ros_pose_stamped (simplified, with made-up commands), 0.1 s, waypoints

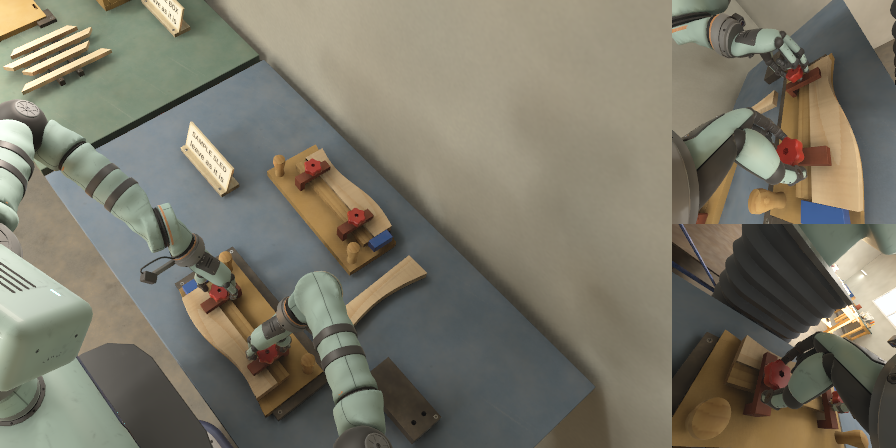R 342 -8 895, -1 1 -100, -92 39 1, 28, tips 13 11 104, 13 67 105, 5 37 62. L 343 153 895, -2 1 -100, -56 83 1, 28, tips 13 -11 105, 13 -68 106, 5 -36 62. Base. Camera 122 -372 2066, 37 36 -86, 76 -65 5
right_pose: {position: {x: 0.3416, y: -0.0075, z: 0.8952}, orientation: {x: 0.551, y: -0.835, z: -0.005, w: 0.001}}
right_gripper: {position: 0.0281}
right_thumb: {thumb_x: 0.0128, thumb_y: 0.0111, thumb_z: 0.1044}
right_index: {index_x: 0.0130, index_y: 0.0671, index_z: 0.1052}
right_middle: {middle_x: 0.0053, middle_y: 0.0365, middle_z: 0.0624}
left_pose: {position: {x: 0.3427, y: 0.1528, z: 0.8955}, orientation: {x: 0.291, y: -0.957, z: -0.005, w: 0.007}}
left_gripper: {position: 0.0282}
left_thumb: {thumb_x: 0.0126, thumb_y: -0.0112, thumb_z: 0.1045}
left_index: {index_x: 0.0126, index_y: -0.0676, index_z: 0.1057}
left_middle: {middle_x: 0.0054, middle_y: -0.0363, middle_z: 0.0619}
base: {forward: 0.0000, left: 0.0000, turn_left: 0.000}

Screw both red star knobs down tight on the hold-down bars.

right_pose: {position: {x: 0.3412, y: -0.0069, z: 0.8960}, orientation: {x: 0.718, y: -0.696, z: -0.001, w: 0.000}}
right_gripper: {position: 0.0288}
right_thumb: {thumb_x: 0.0127, thumb_y: 0.0115, thumb_z: 0.1044}
right_index: {index_x: 0.0131, index_y: 0.0668, index_z: 0.1052}
right_middle: {middle_x: 0.0053, middle_y: 0.0363, middle_z: 0.0617}
left_pose: {position: {x: 0.3445, y: 0.1539, z: 0.8960}, orientation: {x: 0.502, y: -0.865, z: -0.004, w: 0.003}}
left_thumb: {thumb_x: 0.0125, thumb_y: -0.0113, thumb_z: 0.1045}
left_index: {index_x: 0.0127, index_y: -0.0672, index_z: 0.1057}
left_middle: {middle_x: 0.0054, middle_y: -0.0363, middle_z: 0.0621}
base: {forward: 0.0000, left: 0.0004, turn_left: 0.000}
